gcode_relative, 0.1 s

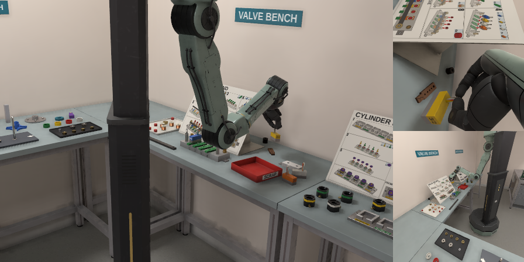R 496 404 135, 43 9 -90, -20 98 1, 0, tips 23 43 129, 25 65 131, 8 54 76, -13 51 68. Base. Camera -63 -1244 666, 12 94 -31, 99 -12 3

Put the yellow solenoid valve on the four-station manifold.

G91 G1 X-18.9 Y-11.6 Z0.0 A0.1 B0.0 C-4.0 S0.0
